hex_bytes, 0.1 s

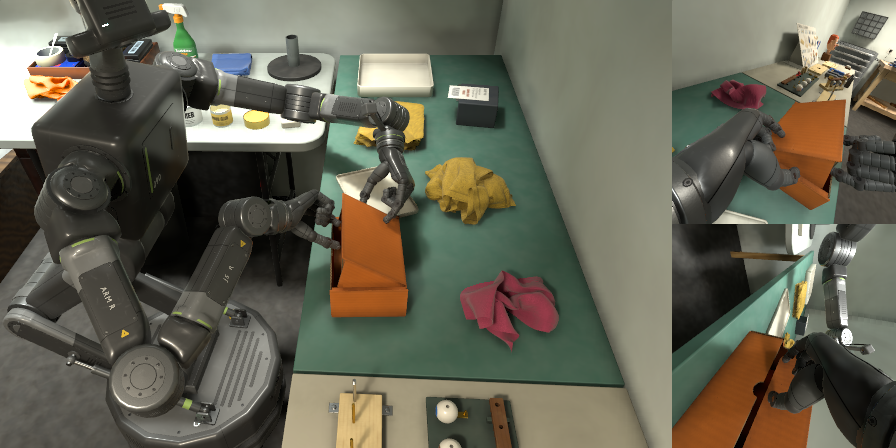R -28 727 781, 80 59 -4, 2 3 100, 33, tips 15 14 125, 15 80 126, 6 43 74, -10 41 66, -21 39 60. L 58 718 837, -54 64 -54, -70 2 72, 34, tips 15 -14 124, 15 -82 125, 6 -43 74, -10 -40 66, -22 -39 59. Base. Camera 1609, -2 67 74, 100 3 0

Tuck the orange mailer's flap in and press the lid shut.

80A7F179780585F7FBA698008008008008008008008008008008008008008008008038108067D381D7F0A99800800800800800800800800800800800800800800800800800800
